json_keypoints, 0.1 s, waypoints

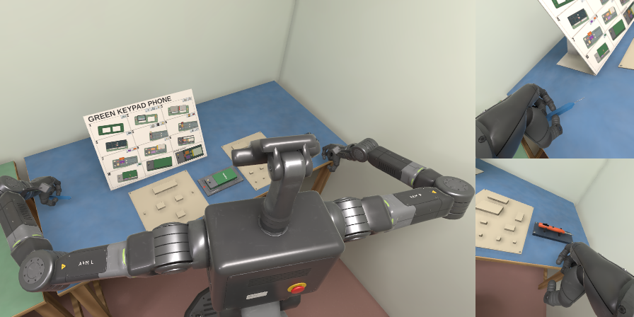R 421 -425 75, 0 17 -98, 100 -2 0, 22, tips 17 21 106, 16 73 108, 6 44 74, -10 40 66, -21 39 60. L 424 614 54, -3 -19 -98, -99 17 0, 2, tips 18 -35 106, 18 -58 108, 6 -45 63, -10 -43 56, -22 -42 51. Base. Camera -308 202 1015, 64 -21 -74, -22 -97 9
{"right": {"points": [421.2, -445.7, 193.2, 400.4, -424.4, 75.1, 442.4, -425.2, 75.0], "thumb": [16.8, 21.0, 106.2], "index": [16.5, 72.6, 108.1], "middle": [6.4, 43.5, 74.1], "ring": [-10.2, 40.1, 65.8], "little": [-21.2, 39.3, 59.5]}, "left": {"points": [428.2, 636.6, 171.7, 413.7, 615.8, 53.9, 434.9, 612.2, 53.9], "thumb": [17.7, -34.7, 106.3], "index": [18.3, -58.0, 107.8], "middle": [6.5, -44.6, 63.0], "ring": [-9.8, -42.6, 56.2], "little": [-21.9, -41.6, 50.9]}, "base": [0.0, 0.0, 0.000]}

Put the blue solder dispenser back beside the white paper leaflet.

{"right": {"points": [421.7, -445.0, 194.0, 399.6, -423.3, 76.2, 441.6, -423.8, 75.7], "thumb": [16.8, 20.3, 106.0], "index": [17.2, 72.7, 107.4], "middle": [6.4, 43.5, 74.2], "ring": [-9.8, 41.0, 65.7], "little": [-21.7, 39.0, 59.5]}, "left": {"points": [427.4, 637.9, 171.4, 413.6, 616.9, 53.6, 433.4, 613.6, 53.6], "thumb": [17.7, -40.1, 103.9], "index": [19.4, -52.3, 104.2], "middle": [6.5, -44.4, 63.6], "ring": [-9.8, -41.8, 57.7], "little": [-21.3, -41.7, 51.4]}, "base": [-4.2, 44.4, -0.111]}
